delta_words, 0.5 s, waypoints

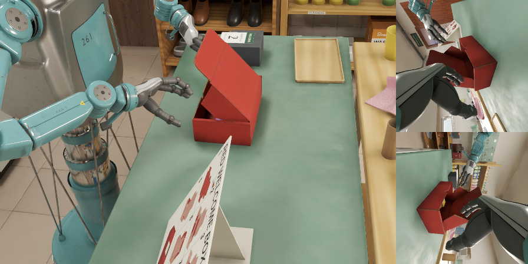R -93 682 967, 80 60 -5, 26 -26 93, 79, tips 15 0 125, 21 94 126, 4 94 125. L 6 707 1293, 86 49 -12, 7 13 99, 71, tips 15 -4 125, 21 -90 125, 4 -90 125. Base. Camera 1690, -5 62 78, 100 7 0

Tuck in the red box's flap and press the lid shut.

R left 4 up 56 near 6 tipaway 14 cw 6 tipleft 26 open 17t500487498i500512499m500512500 L right 32 down 6 away 7 tipaway 3 ccw 9 tipleft 20 open 2t500501500i500499500m500499500 B500500500
